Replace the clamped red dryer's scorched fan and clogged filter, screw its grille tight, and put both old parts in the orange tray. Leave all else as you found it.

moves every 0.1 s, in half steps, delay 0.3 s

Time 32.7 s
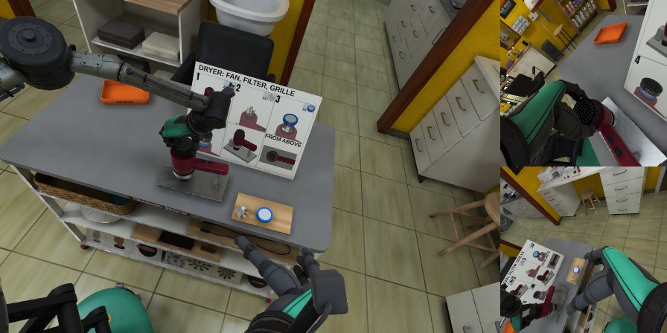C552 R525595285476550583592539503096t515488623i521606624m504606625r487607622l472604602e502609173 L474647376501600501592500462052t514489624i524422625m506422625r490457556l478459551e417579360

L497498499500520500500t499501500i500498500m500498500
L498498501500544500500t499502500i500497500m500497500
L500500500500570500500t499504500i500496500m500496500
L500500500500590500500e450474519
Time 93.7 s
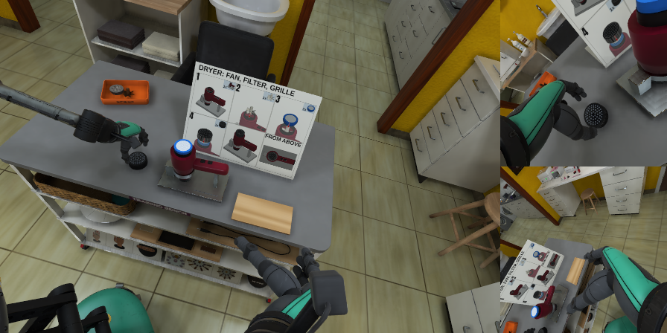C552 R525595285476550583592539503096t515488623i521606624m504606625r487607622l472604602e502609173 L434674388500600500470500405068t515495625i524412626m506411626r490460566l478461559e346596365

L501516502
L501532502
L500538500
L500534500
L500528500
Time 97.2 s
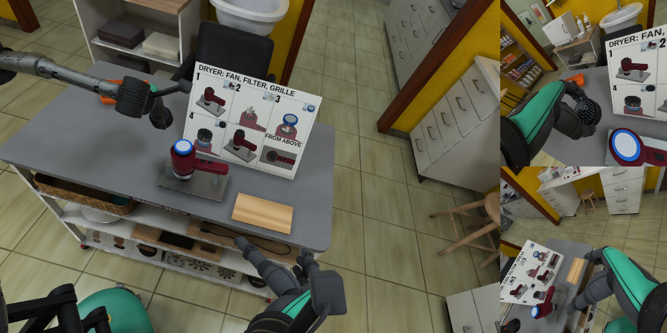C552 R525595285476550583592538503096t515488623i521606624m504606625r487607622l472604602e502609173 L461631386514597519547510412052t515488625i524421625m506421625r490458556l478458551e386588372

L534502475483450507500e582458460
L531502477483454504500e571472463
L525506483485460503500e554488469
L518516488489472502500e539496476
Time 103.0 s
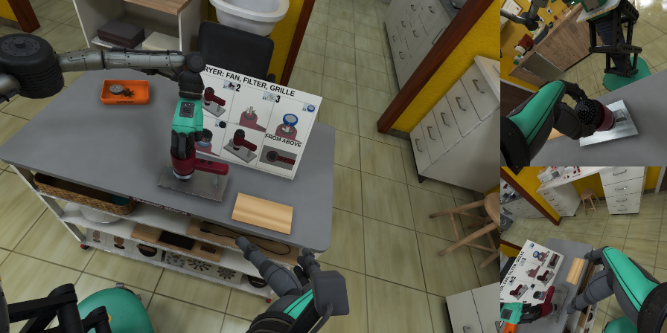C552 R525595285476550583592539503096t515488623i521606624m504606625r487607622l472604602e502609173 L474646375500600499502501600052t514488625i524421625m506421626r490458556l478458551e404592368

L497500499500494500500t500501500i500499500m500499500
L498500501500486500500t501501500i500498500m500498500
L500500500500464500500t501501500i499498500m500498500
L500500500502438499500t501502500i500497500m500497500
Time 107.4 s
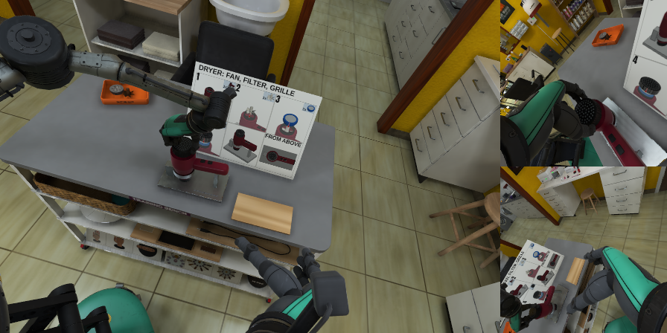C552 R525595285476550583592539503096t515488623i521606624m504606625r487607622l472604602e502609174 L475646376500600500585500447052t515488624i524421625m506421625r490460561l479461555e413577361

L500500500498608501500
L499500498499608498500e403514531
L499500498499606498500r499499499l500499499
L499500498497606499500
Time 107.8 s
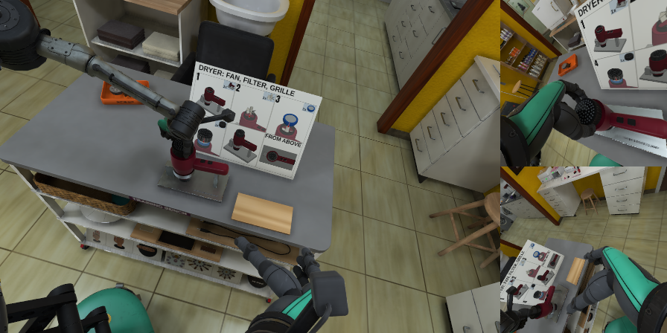C552 R525595285476550583592539503096t515488623i521606624m504606625r487607622l472604602e502609173 L475646376499600500524500403052t515488624i524421625m506421625r490459558l479460553e399572366

L501500497497608499500
L499500498497604499500t500482498i499511499m500509498r500499499l500499499
L499500498497600499500
L499500498496596498500
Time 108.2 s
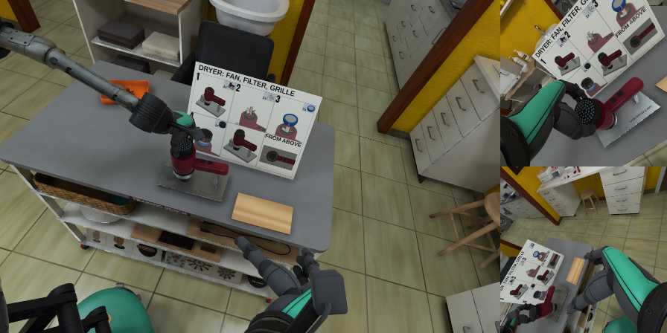C552 R525595285476550583592539503096t515488623i521606624m504606625r487607622l472604602e502609173 L475646376499600500449500414052t515488625i524420625m506421625r490458557l478459552e378578371

L499500498496588498500
L497500499497584499500
L497500499497582499500
Re500502500 L497500499497582499500e521530506
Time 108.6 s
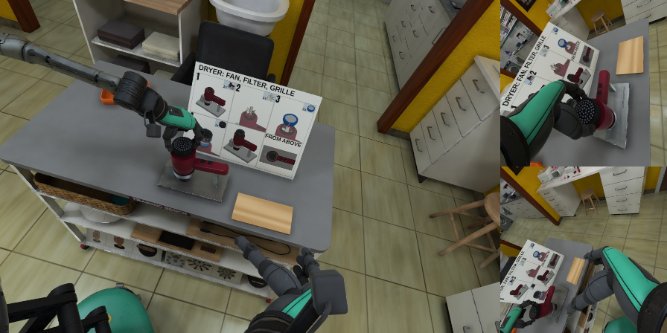C552 R525595285476550583592539503096t515488623i521606624m504606625r487607622l472604602e502609173 L475646376500600501403500477052t514488625i524421626m506421625r490458556l478458551e368583371

L497500499497584502500
L497500499497594502500
L497500499497604502500
L497500499498608501500
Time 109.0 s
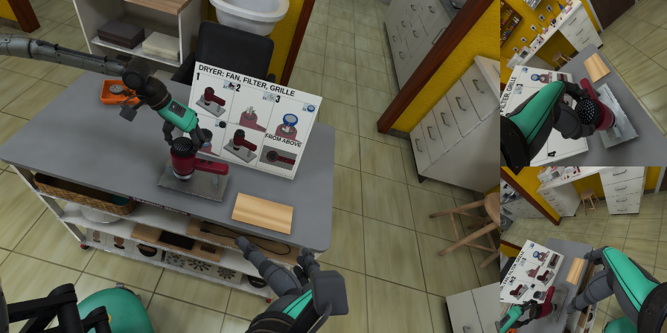C552 R525595285476550583592539503096t515488623i521606624m504606625r487607622l472604602e502609173 L475646376500600501407500537052t514487625i524420626m506421625r490458556l478458551e372588372

L496498498498608501500
L496498498498606501500e608502479
L497498499498594501500
L497498499500556500500
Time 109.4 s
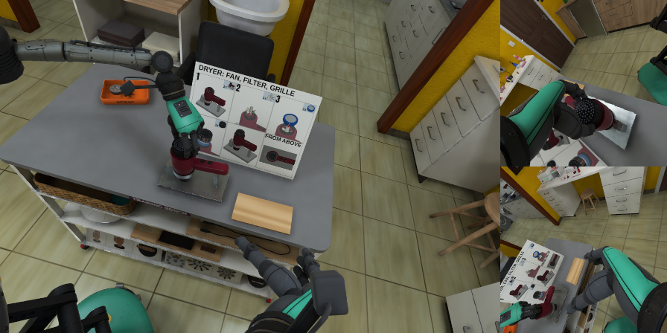C552 R525595285476550583592539503096t515488623i521606624m504606625r487607622l472604602e502609174 L475646375500600500459500591052t513487625i524421626m506421625r490458556l478458551e390591371

hold
hold
L496498501501500502500t503482498r500499500
hold
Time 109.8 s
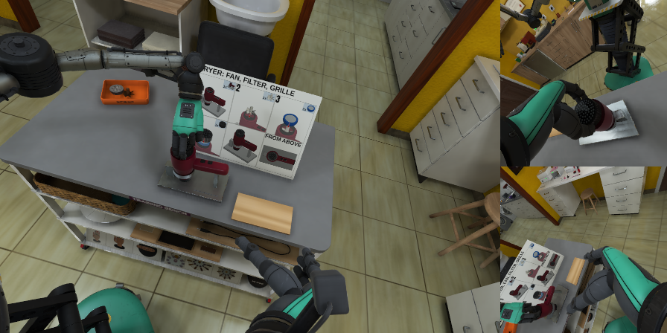C552 R525595285476550583592539503096t515488623i521606624m504606625r487607622l472604602e502609174 L475646375501600499502501600052t513488625i524421626m506421625r490458556l478458551e403591368

hold
L499498498500500500500
hold
hold
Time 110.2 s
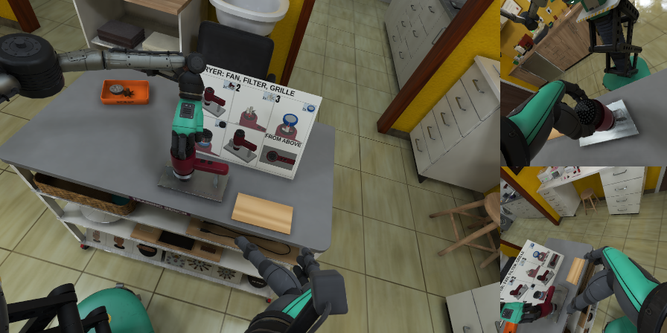C552 R525595285476550583592539503096t515488623i521606624m504606625r487607622l472604602e502609174 L475646375500600500502500600052t513488625i524421626m506421625r490457556l478458551e404591368

hold
hold
Lt504481497i498510498
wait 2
L497498499500498500500t503484498i499508499m500507498
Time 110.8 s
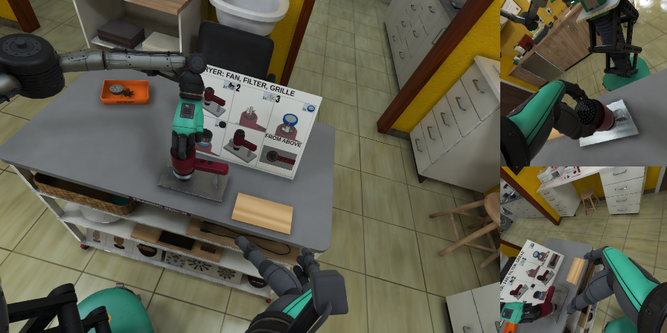C552 R525595285476550583592539503096t515488623i521606624m504606625r487607622l472604602e502609174 L475646375500600499502501600052t514488625i524422626m506421625r490457556l478458551e404591368

L496498501500496500500t501493500i500503500m500503500
L496498501501494502500t499500500i500499500m500499500
L496498501501488502500t500501500i500499500m500499500
L498498501502464499500t501501500i500498500m500498500
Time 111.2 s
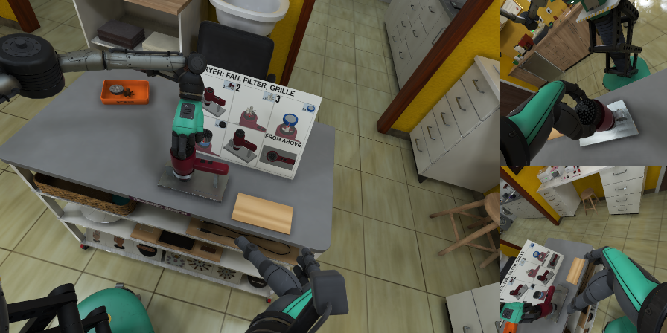C552 R525595285476550583592539503096t515488623i521606624m504606625r487607622l472604602e502609174 L475646375500600499502501600052t514489624i524421625m506422625r490457556l478458551e404591368

L498498501502436499500t501502500i500498500m500498500
L498500501500412500500t501504500i500496500m500496500e411494521
L500500500500398500500t501503500m500496500
L500498500502392499500t500501500
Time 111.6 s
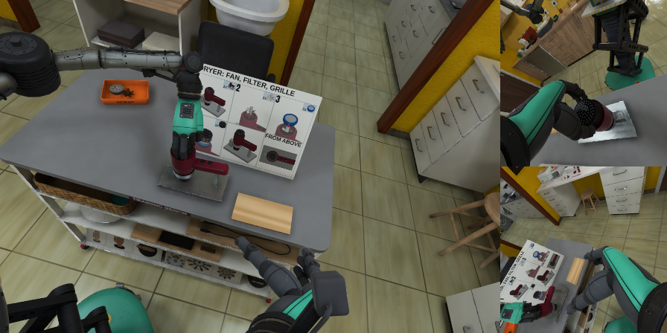C552 R525595285476550583592539503096t515488623i521606624m504606625r487607622l472604602e502609174 L474646375499600501476499597057t514491624i524419625m506418626r490457556l478458551e396591370

L502496499501392497500t501499500i500498500r500500503l500500502
L502498499501398497500r500500504l501502505e424488498
L502498499501406497500t501499500r500501503l500502503
L502498499501412497500t500499500r500502505l501502505
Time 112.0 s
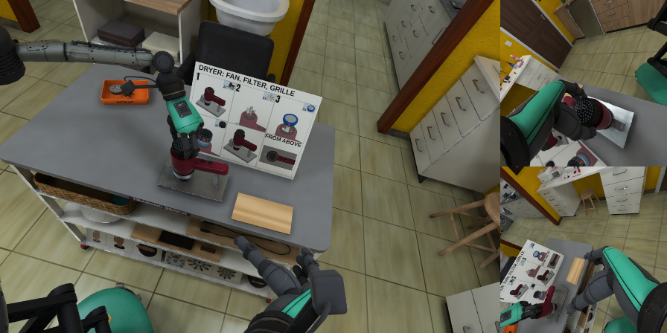C552 R525595285476550583592539503096t515488623i521606624m504606625r487607622l472604602e502609174 L474646376498600501416498554063t514493624i524416625m506415626r490457557l478458551e376590372

L502498499501414497500t500499500r500501504l500500503
L502498499502414499500e494488499
L502498499502412499500r500500502l500500502
L502498499503408501500
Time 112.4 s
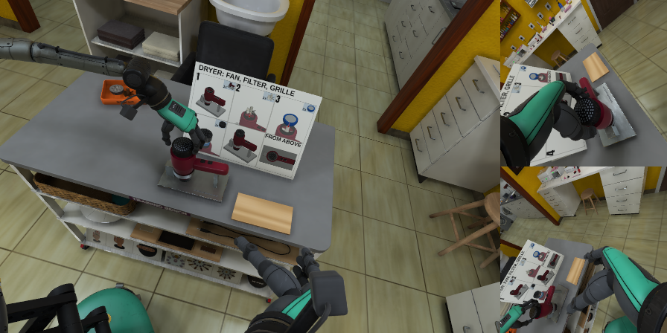C552 R525595285476550583592539503096t515488623i521606624m504606625r487607622l472604602e502609174 L474646376499600500400499499063t515493624i524415625m506415626r490459562l478460556e367588371

L502500499503402501500
L503500501503394501500r500501501
L501500502503392501500l501501501
L500498500501390502500r500501501
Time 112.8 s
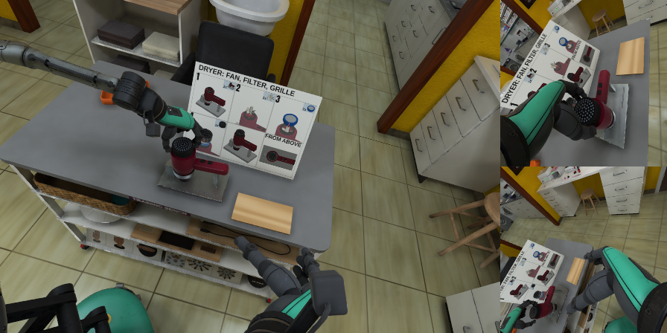C552 R525595285476550583592538503096t515488623i521606624m504606625r487607622l472604602e502609173 L474646375500600499428499431062t515492624i524415625m506415626r490459565l478460559e372586372

L500498500501390502500e605486485
L501500497502390503500
L501498497502390503500e595494473
L499500498501390504500e592480465
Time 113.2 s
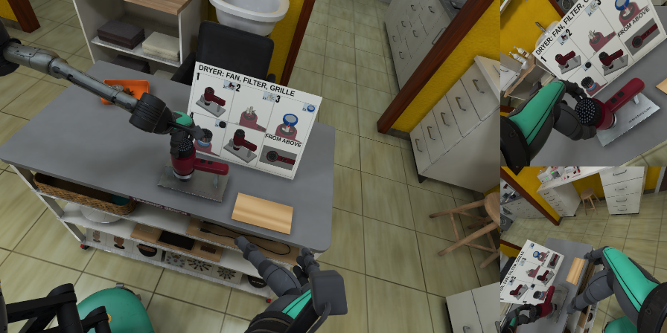C552 R525595285476550583592538503096t515488623i521606624m504606625r487607622l472604602e502609173 L475646376501600499499499400062t515492624i524415625m506415626r490460566l479461560e391584371

Re500498500 L499500498499392503500e585464458
L499498498501392502500e572472457
L499496498501418502500
L500496500500462500500e522498486
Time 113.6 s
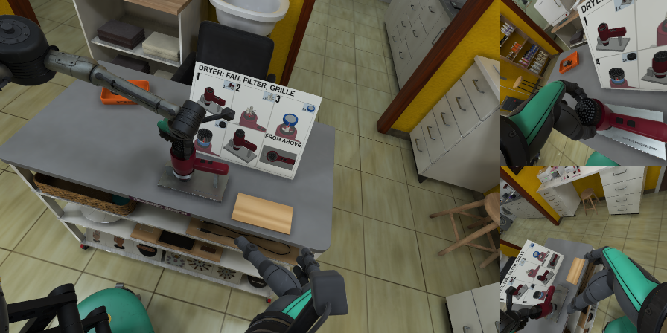C552 R525595285476550583592539503096t515488623i521606624m504606625r487607622l472604602e502609174 L474647376500600500571499429062t515492624i524415625m506415626r490460566l479461560e410580364

L498500501498490501500
hold
hold
L501500497500502500500i500501500m500501500
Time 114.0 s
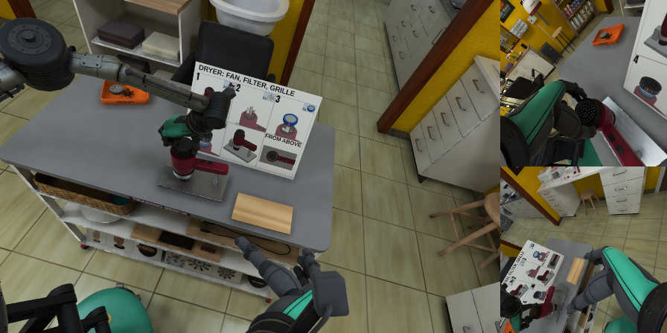C552 R525595285476550583592539503096t515488623i521606624m504606625r487607622l472604602e502610174 L474646376500600500592500460062t515492624i524415625m506415626r490460566l479461560e417579360

Lt500494500i500506500m500506500
Lt500488500i500512500m500512500
Lt500488500i500512500m500512500
Lt500499500i499500500m500501500
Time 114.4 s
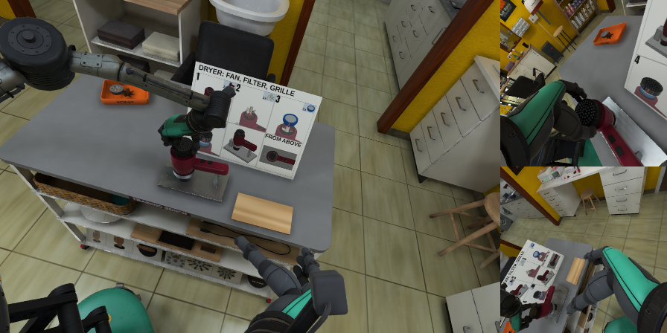C552 R525595285476550583592539503096t515488623i521606624m504606625r487607622l472604602e502610174 L474646375500600500592500460062t515492624i524415625m506415626r490460566l479461560e417579360

Lt501488499i499505499m500504498r500500499l500499498
L500500500t502476496i498510498m500508497r500500497l500500497
Lt502469494i499514498m500512496l501500497
Lr500500497l501500497
L498500501500528500500t502469493i499516497m500515496r500500497
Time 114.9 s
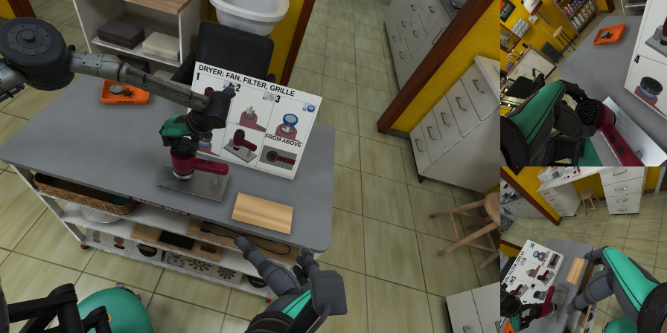C552 R525595285476550583592539503096t515488623i521606624m504606625r487607622l472604602e502610174 L474646375500600500592500460052t515488625i524421625m506422625r490460565l479461558e417579360

L499500503500572500500r500500497l500500498
L499500503500602500500r500500497l500500498e445470522
L498500501500612500500
L500500500499612498500t503469494r500499497l500499498e418478528
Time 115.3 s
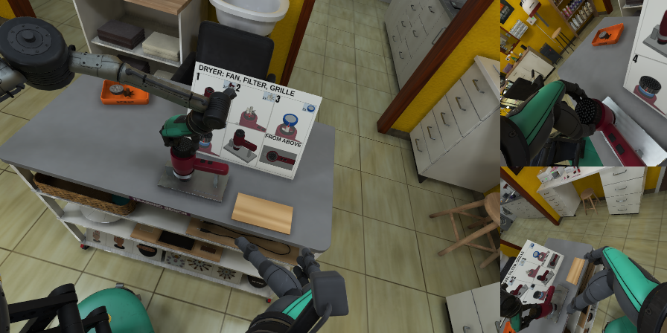C552 R525595285476550583592539503096t515488623i521606624m504606625r487607622l472604602e502610174 L475646375500600500579500439051t514487624i525421625m506422625r490460561l479461555e413577361

L500500500499612498500
L502500499497612499500
L501500497498612501500m500514496r499499499l500499499e397528525
L501500497499612498500
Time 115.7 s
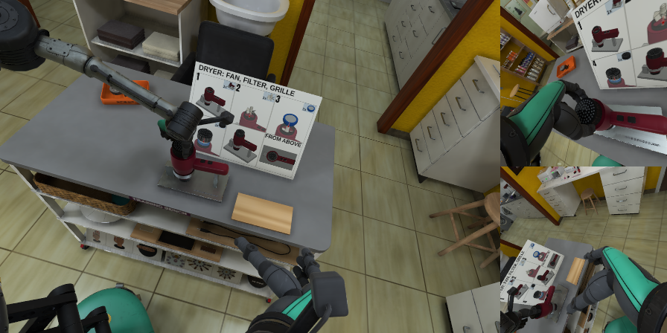C552 R525595285476550583592538503096t515488623i521606624m504606625r487607622l472604602e502609173 L475646376500600500509500400051t515488624i525421625m506422625r490459558l479460553e397573367

L501502497499612498500
L499500498499606498500r500499499l500499499
L498500497497596499500e444520499
L498502497496588501500
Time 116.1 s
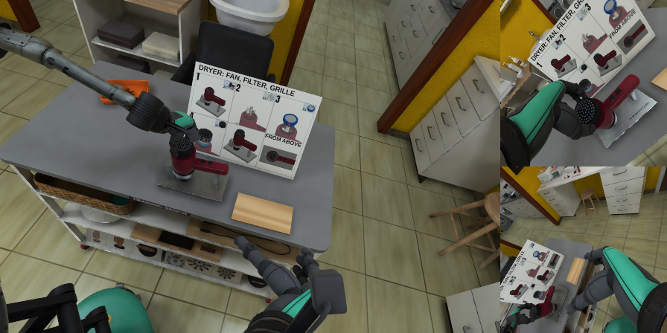C552 R525595285476550583592539503096t515488623i521606624m504606625r487607622l472604602e502609173 L475646376499600500433500425051t515487624i525421625m506421625r490459557l478459552e376579371

L499502496497584499500t504471493i497518497m500516496r500499499
L498500497497582499500
Re500502500 L499500498497582499500e513530506
Re500502500 L499500498496584501500e527542508
